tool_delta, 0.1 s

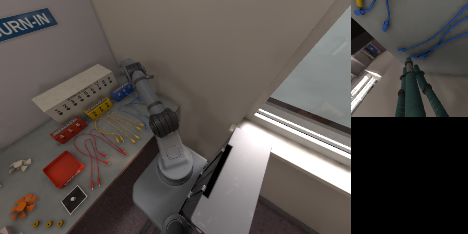R -134 675 609, 60 73 -33, -63 68 36, 24. Base. Camera 725, 0 82 58, 100 0 0

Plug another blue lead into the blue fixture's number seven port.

R501493517507500499500
